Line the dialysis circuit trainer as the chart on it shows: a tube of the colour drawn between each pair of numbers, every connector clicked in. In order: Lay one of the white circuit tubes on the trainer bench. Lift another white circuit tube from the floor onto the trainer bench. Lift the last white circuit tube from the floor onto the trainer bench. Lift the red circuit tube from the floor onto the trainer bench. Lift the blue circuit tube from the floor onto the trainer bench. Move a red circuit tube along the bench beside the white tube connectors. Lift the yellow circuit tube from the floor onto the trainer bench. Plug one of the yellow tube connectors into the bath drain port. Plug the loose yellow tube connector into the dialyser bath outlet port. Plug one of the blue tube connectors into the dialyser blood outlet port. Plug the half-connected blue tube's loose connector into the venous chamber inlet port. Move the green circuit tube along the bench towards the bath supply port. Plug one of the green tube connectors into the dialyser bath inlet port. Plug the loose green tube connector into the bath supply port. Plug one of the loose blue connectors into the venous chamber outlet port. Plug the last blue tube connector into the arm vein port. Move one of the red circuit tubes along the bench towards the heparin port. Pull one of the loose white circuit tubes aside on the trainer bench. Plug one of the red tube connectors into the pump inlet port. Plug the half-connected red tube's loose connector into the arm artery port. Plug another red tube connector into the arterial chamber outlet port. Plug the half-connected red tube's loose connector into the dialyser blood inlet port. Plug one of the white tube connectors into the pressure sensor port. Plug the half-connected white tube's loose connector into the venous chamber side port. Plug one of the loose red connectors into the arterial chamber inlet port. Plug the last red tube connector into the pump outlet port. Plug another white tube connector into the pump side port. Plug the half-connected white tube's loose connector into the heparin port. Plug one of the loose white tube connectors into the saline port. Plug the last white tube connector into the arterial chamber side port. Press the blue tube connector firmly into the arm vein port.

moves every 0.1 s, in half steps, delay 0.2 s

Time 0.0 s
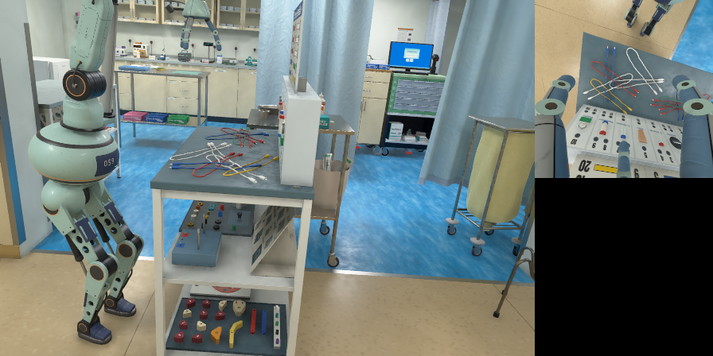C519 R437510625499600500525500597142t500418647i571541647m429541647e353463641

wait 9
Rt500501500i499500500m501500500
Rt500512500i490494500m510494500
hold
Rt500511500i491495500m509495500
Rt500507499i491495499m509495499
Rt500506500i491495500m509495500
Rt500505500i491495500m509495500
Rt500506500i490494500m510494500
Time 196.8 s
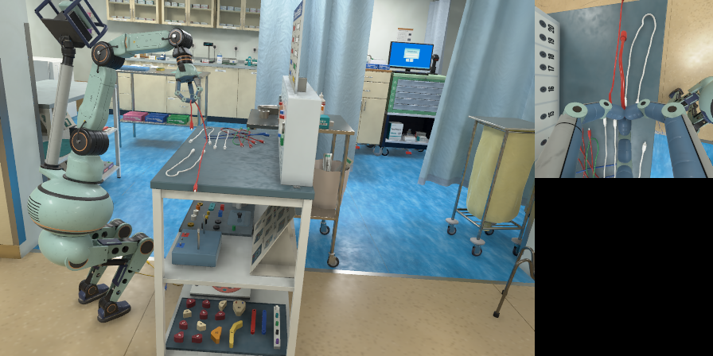C519 R431560647525591468418538542001t500493632i507505632m493506632e335528690

R509430539497492490500
R508436547499488492500
R508446555499486492500
R506458558499486494500
R503474558501486498500
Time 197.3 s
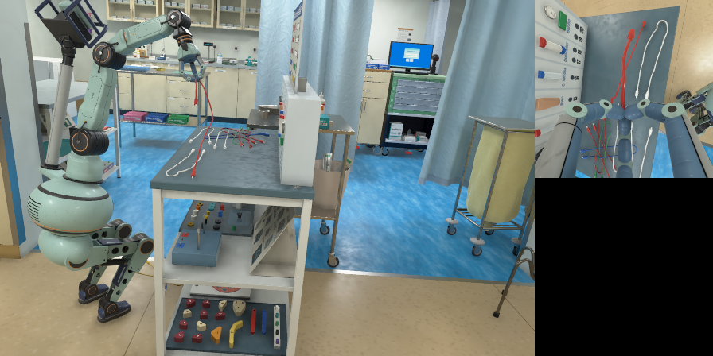C519 R433543656534588468418545535001t500493632i507505631m493506632e336528690

R501488554503486500500
R499498546503488500500
R498500533503490500500
R499504522502494501500
R498510513
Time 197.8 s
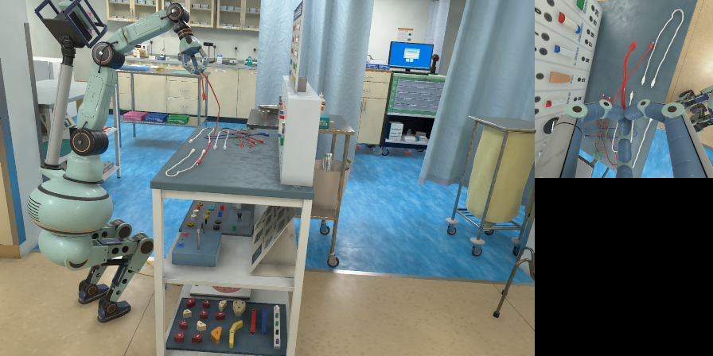C519 R434538671539588473415546526001t500493632i507505631m493506632e335528691

R499516509
R499524509502500501500
R497534510
R496544512500502503500
R494552513501502506500
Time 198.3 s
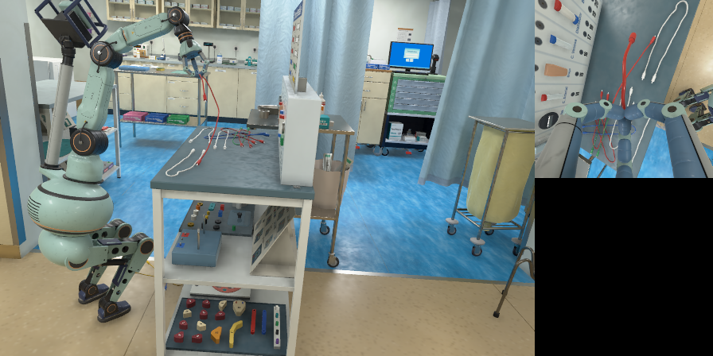C519 R433543674539589475414545525001t500493632i507505631m493506632e332528692

R493562510501502508500
R494568505501502508500
R494572501501504508500
R492570497501504508500
R491568491503504510500
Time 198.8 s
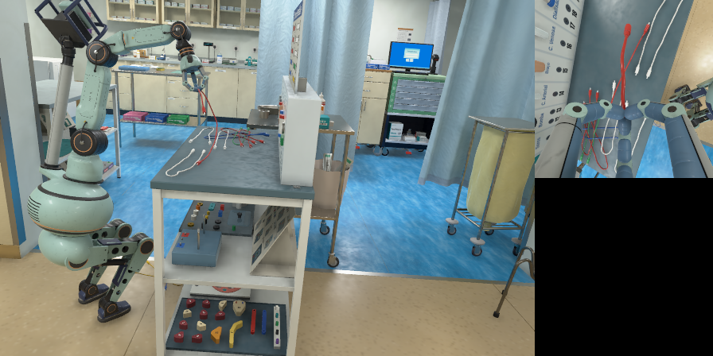C519 R431561677532591474412539527001t500493632i507505631m493506632e327527693

R490568486503504510500
R491568481503504510500
R492566480500504510500
R493564475500504510500
R494564471503504510500
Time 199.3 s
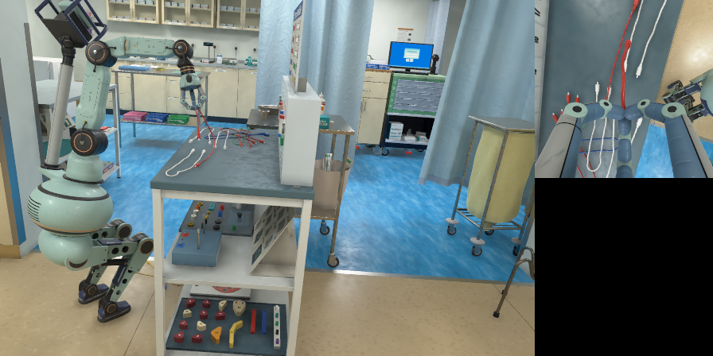C519 R429578673524594475410531531001t500493632i507505631m493506632e327527693

R492562467503504510500
R493560465500504510500
R495560462500502510500
R496556460501502508500
R498550462501504506500
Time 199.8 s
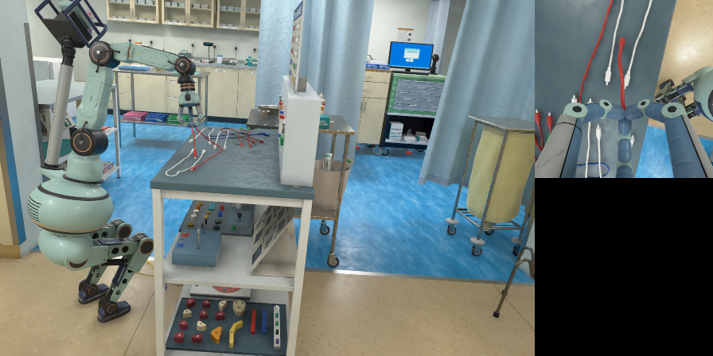C519 R427597664513596476409521534001t500493632i507505631m493506632e332528692

R498544464499502504500
R499538467499502504500
R501532471500502503500
R500526476500502503500
R501520478
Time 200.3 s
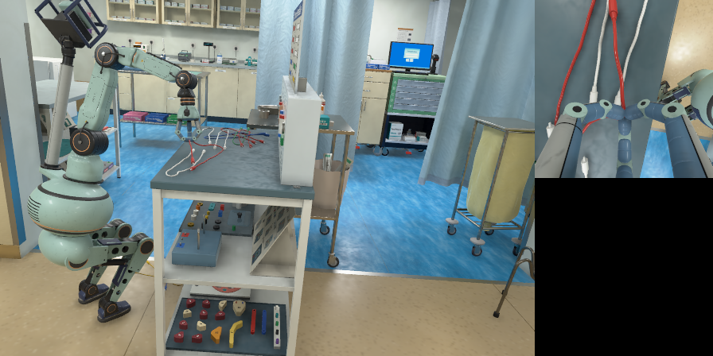C519 R426608654508597477408517537001t500493632i507505631m493506632e338529690

R502514484499500502500
R501510488
hold
hold
R500500500
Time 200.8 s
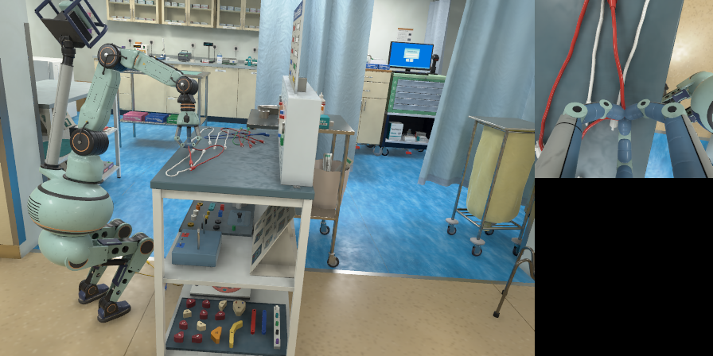C519 R426612650507597476408515537001t500493632i507505631m493506632e341530689

hold
hold
hold
hold
hold
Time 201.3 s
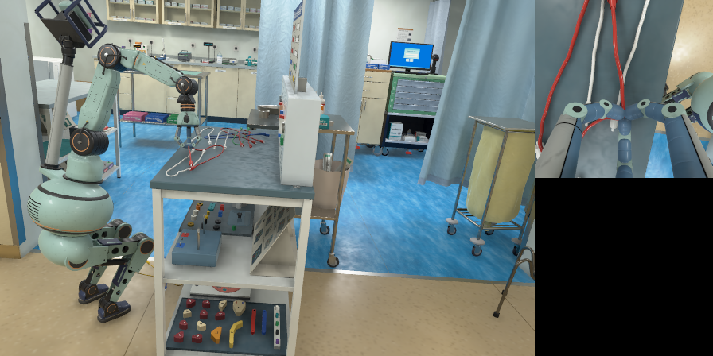C519 R426612650507597476408515537001t500493632i507505631m493506632e341530689

R501498496
R501496491500502500500
R504496483
R506494477500504500500
R508494471499506502500
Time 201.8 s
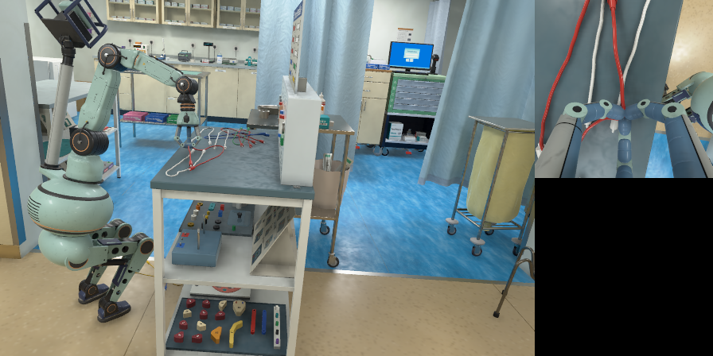C519 R427611649507597476409515538001t500493632i507505631m493506632e342530689

R507496466499508502500
R511498461500508500500
R509502460498510499500
R509506463497510500500
R507506466
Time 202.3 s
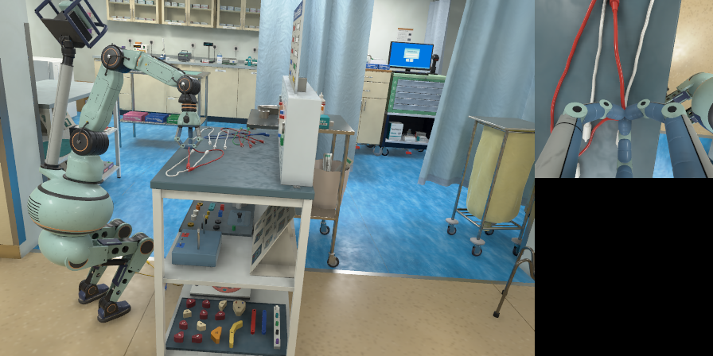C519 R429610639505597476412515544001t500493632i507505631m493506632e347531686

R504506473500504500500
R502506480498504499500
R503506485
R503506490499502502500
R502502494
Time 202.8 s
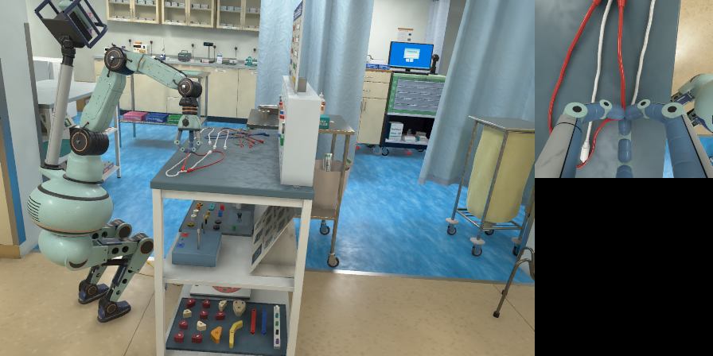C519 R430612632503597475414516548000t500493632i507505632m493506632e351532683

hold
hold
hold
Rt500493503i502500503m497500503
Ri507503504m493502504
Rt500493503i507503504m493503504
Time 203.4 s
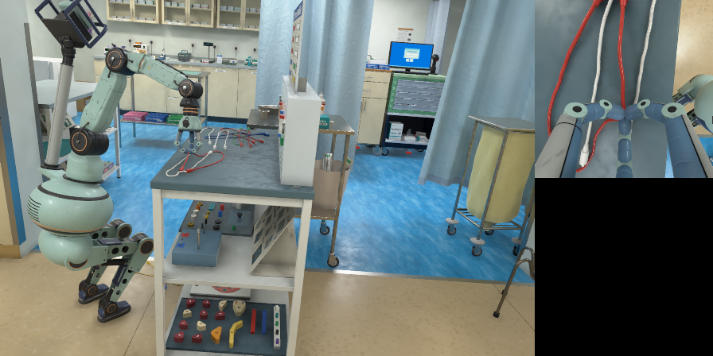C519 R431612632502597474414515548001t500493632i507505632m493506632e352533683

Rt500493502i507504504m493504504
Rt500493502i507504504m493504504
Rt500493502i507504504m493504504
Rt500493501i507504503m493504503
Rt500493501i507504503m492504503
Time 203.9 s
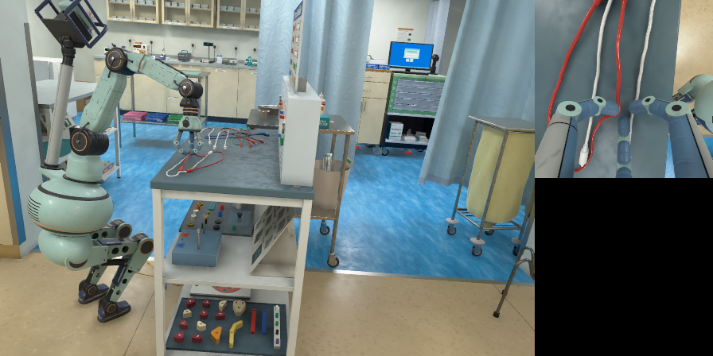C519 R431612632502597474414515548021t500482636i516509638m484510638e352533683

Rt500494501i508504503m492504503
Ri507504503m492504503
Rt500497500i506503502m494504502
Rt500498501i504503502m495503502
Rt500496503i503502502
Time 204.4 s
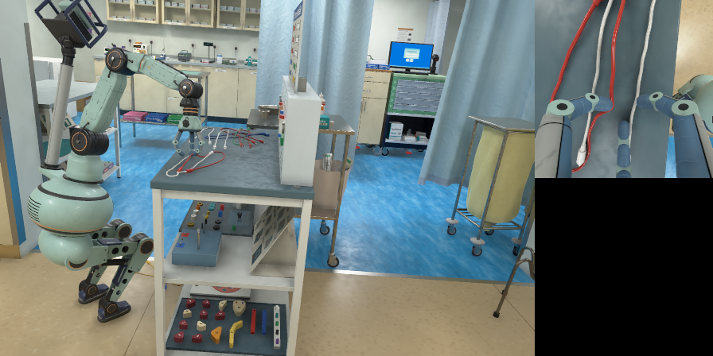C519 R431612632502597474414515548041t500474637i526515642m474515643e352533683

R500492503t500496505i503502502m497502502
R500478507t500496504m497502502
R497458510t500496504i503501502
R497440515t500494503i503501501m498501501
R498440516t500494503i503501501
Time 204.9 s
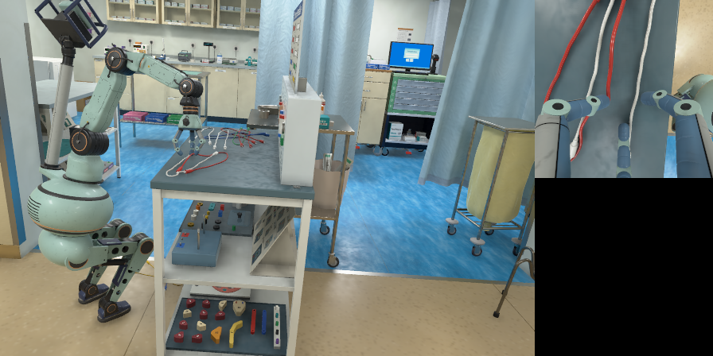C519 R431610632503597474414515548053t500469642i531518645m468518645e351532683

R498452513t500494503
R500470507i501501501
R500488503
hold
R500500500
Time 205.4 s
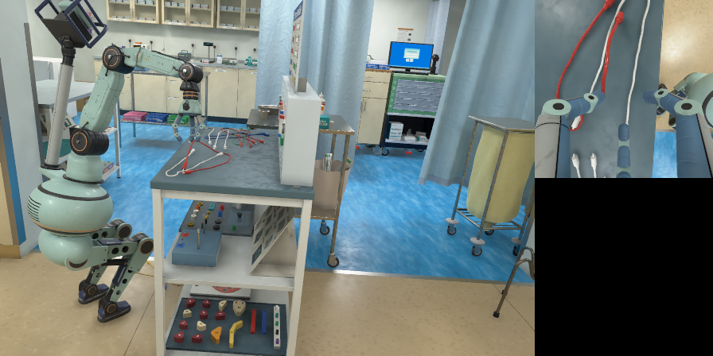C519 R430597636503597474414515548062t500461646i534519646m466519646e348531685

hold
hold
hold
hold
hold
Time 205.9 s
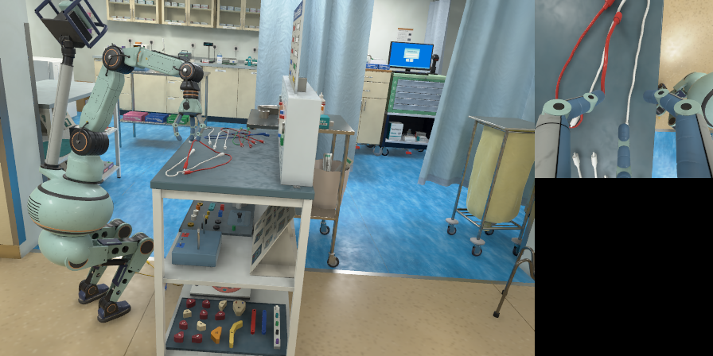C519 R430597636502597474414515548063t500461647i534520647m466519646e348531684

hold
hold
hold
R500498503t500498499i502501499m498502499
R500488510501504498500t500503493i493496486m506497486
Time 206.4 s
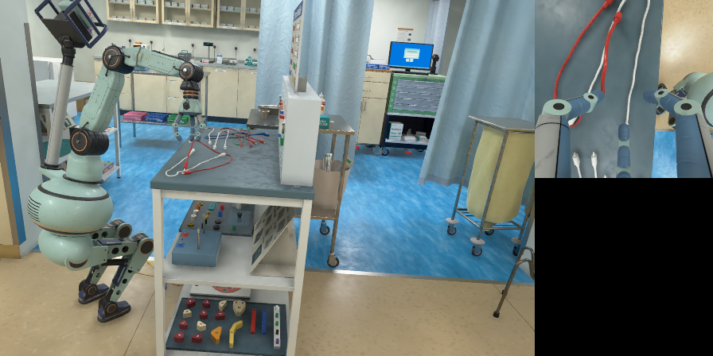C519 R430597636502597474414515548063t500461647i534520647m466519646e348531684

R502474521502506497500t500507488
R504462542501508496500t500509488i493496489m507496489
R505456565501510496500t500509492i492496496m508495496
R507454591505512493500i491495499m509494499
R508456613506512492500i490494500m510494500
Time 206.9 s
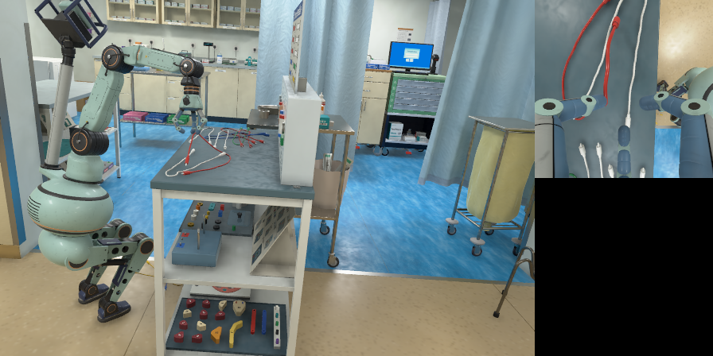C519 R431591642504597475417517553046t500468635i527515633m473516633e345531687

R503464627507510493500t500504500i495497500m505497500
R497472633509510494500t500505500i496498500m504498500
R488482634510510493500t500508500
R482490637512510494500t500505500
R472498637513510495500t500504500
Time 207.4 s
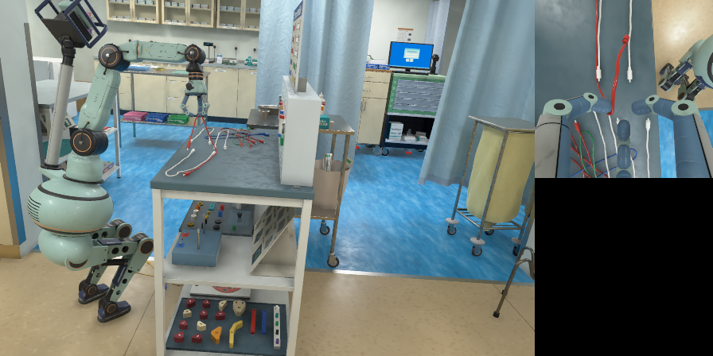C519 R431581675508597479424519562026t500476633i517510633m483510633e339529692

R466508635513512495500t500502498i495497497m505497497
R455516630514514498500t500500499i499499499m501500499
R448524625514514500500t500501500i501500500m499500500
R443532622514516500500
R437540612516518502500
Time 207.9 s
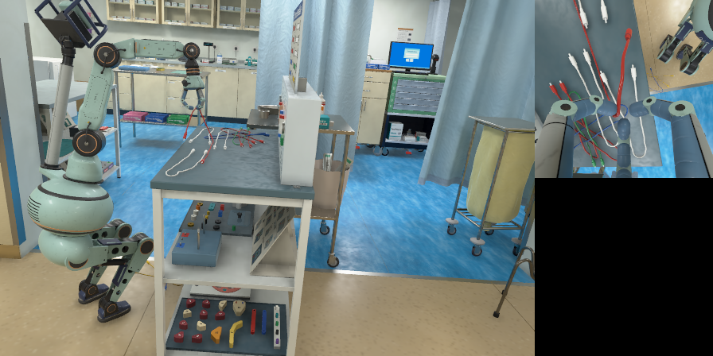C519 R423582707510599487431517571018t500481632i514508632m487508631e333528693

R432550606515520503500
R428558598514522505500
R426568590513526506500
R425576582511528508500
R423586573510530507500
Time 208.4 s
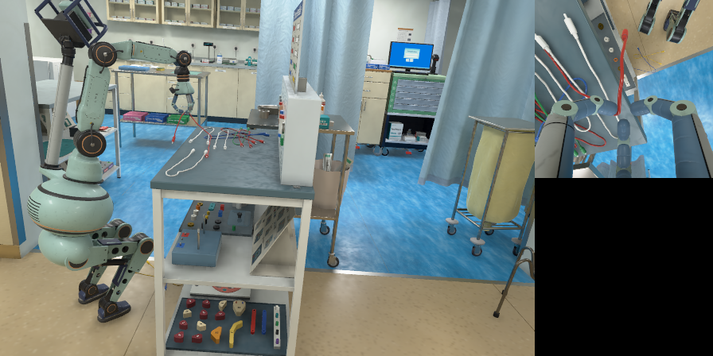C519 R403595740508600497447507584021t500481633i516509633m484509632e328527691

R428592564510532507500
R432598555507536507500
R436606548506538509500
R442610540504538508500
R445616532503540507500
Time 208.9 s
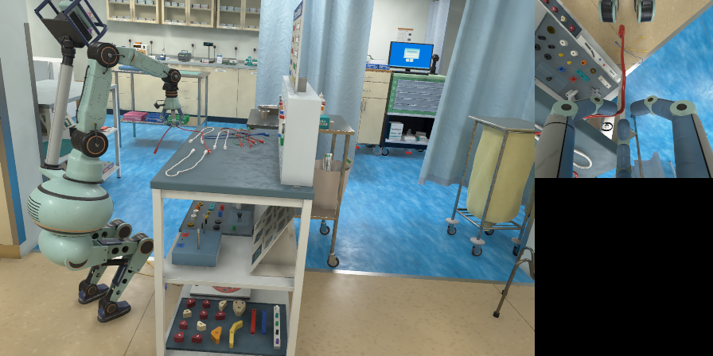C519 R384619757502600501475499597021t500482633i516509633m484509632e331528694

R453618525503540507500
R459620520503540507500
R464624516501542506500
R470626511500542503500
R475628507500542503500
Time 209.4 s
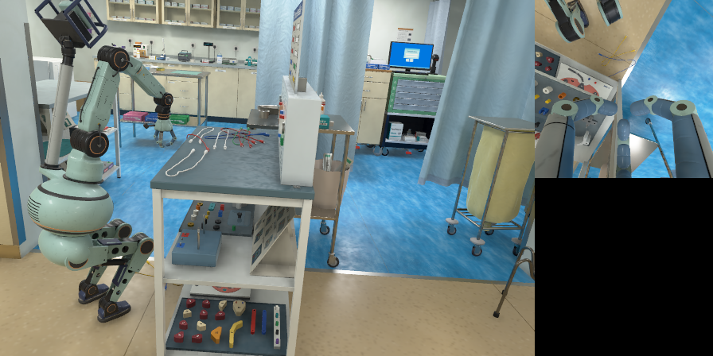C519 R371647765498600503508498600021t500482633i516509633m484509632e337532703

R480628503500540503500
R486630500499540502500
R488632496499540502500
R495630494499538502500
R499632492500538500500
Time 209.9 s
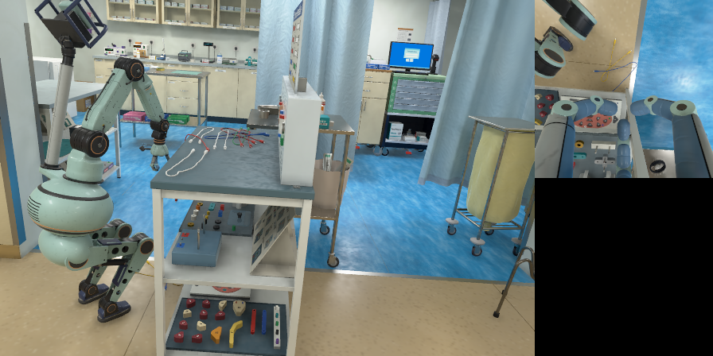C519 R365685766496600502548500588021t500482633i516509633m484509632e349549728

R501636488500538500500
R502636487500538500500
R506632485500536500500
R508634481500536500500
R511634478500534497500
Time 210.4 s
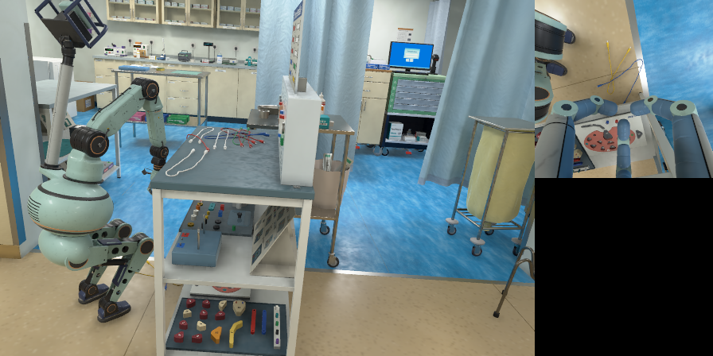C519 R364716764496600502573502568021t500482633i516509633m484509632e358569743

R512634476500532497500
R513634475500530497500
R512632472501528498500
R512636469500526500500
R513630468500524500500
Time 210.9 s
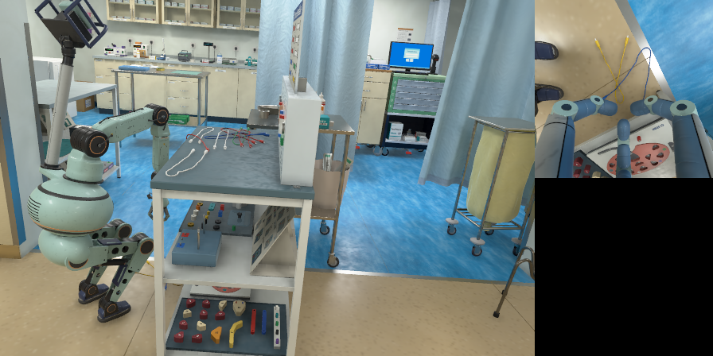C519 R368756758498600501592502540021t500482633i516509633m484509632e368610752

R513626465500522497500
R512618466500520497500
R509610467500518497500
R506596470501512498500
R504582471501510498500
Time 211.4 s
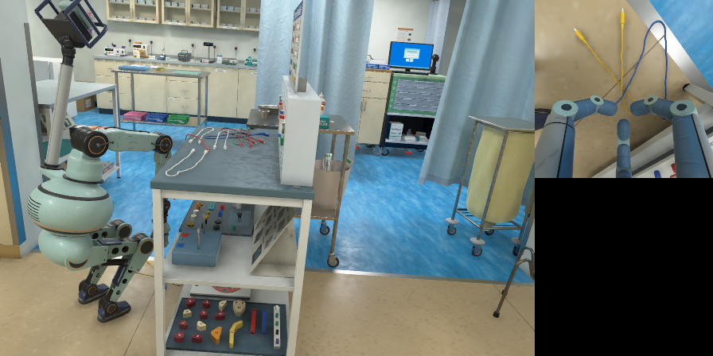C519 R371790750498600500598502519021t500482633i516509633m484509632e371643747

R502572472501508498500
R501560478501506498500
R500548483
R500534486501502498500
R501524491
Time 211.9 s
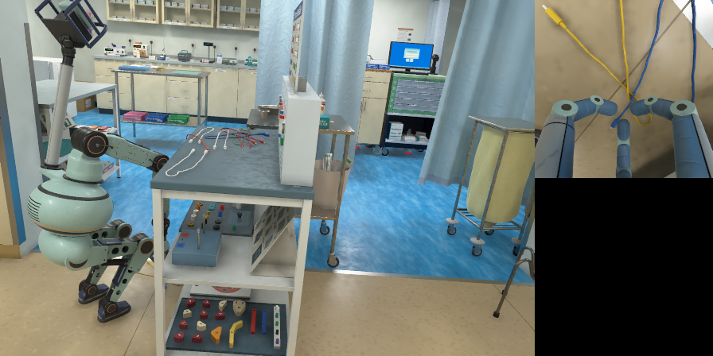C519 R371809743499600500599501512021t500482633i516509633m484509632e369659740

R501514496
R501504498500500500500
hold
hold
hold
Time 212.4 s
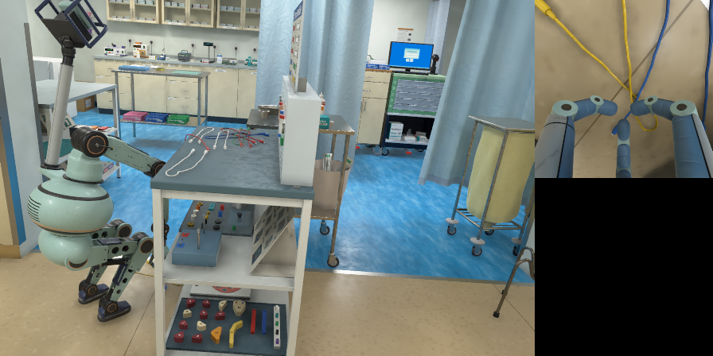C519 R372815741500600500599500511021t500482633i516509633m484509632e368665737

hold
B501501502
B510503512
B524507529
B539512546
